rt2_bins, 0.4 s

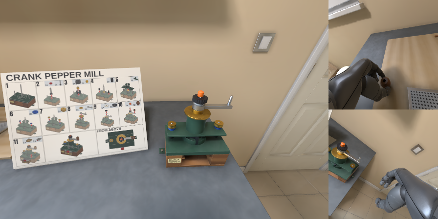R 402 -320 304, 0 0 -100, 100 1 0, 36, tips 15 21 124, 23 72 125, 6 72 126, -10 40 66, -21 39 60. L 497 767 42, 29 18 -94, 53 -85 0, 15, tips 15 -26 124, 15 -68 125, 6 -44 74, -10 -40 66, -21 -39 59. Base. Head 0 17. Camera 218 1 362, 85 0 -52, 0 -100 0

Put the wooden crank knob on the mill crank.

0 128 128 128 128 128 128 161 128 128 128 128 128 128 128 128 128 128 128 128 128 128 128 128 127 133 128 128 128 255 128 121 126 129 135 126 128 128 125 128 128 126 128 128 126 128 128 128 128 128
